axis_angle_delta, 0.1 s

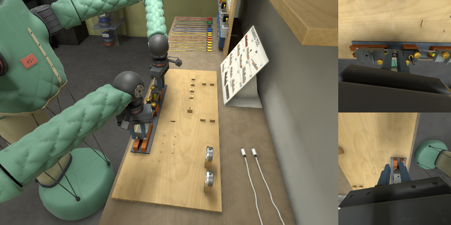R 668 -265 163, 0 0 -100, -96 -27 -1, 25. L 687 71 134, 0 0 -100, -20 -98 0, 14. Base. Camera 866 -743 720, -13 73 -67, 99 15 -3

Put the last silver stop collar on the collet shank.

right position: 0.0 0.0 0.0
left position: -2.8 -4.7 1.2; rotation: 0.04 0.03 -1.00 2.0; gripper: 0.6
base: 0.0 0.0 0.0
